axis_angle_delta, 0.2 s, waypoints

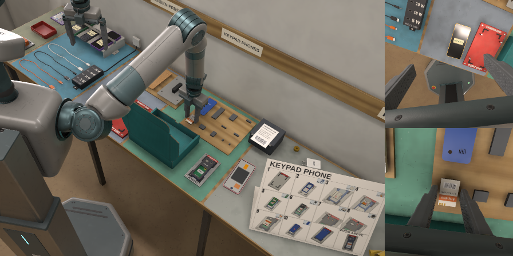R 484 -514 29, 0 0 -100, -48 -88 0, 42. L 518 -67 348, 0 0 -100, 0 -100 0, 128. Base. Camera -593 -632 1279, 63 7 -77, 16 -99 5

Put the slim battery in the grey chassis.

right position: 0.0 0.0 0.1; gripper: 3.1
left position: 0.0 0.0 0.0; rotation: 0.75 0.67 0.00 0.1
base: 0.0 0.0 0.0
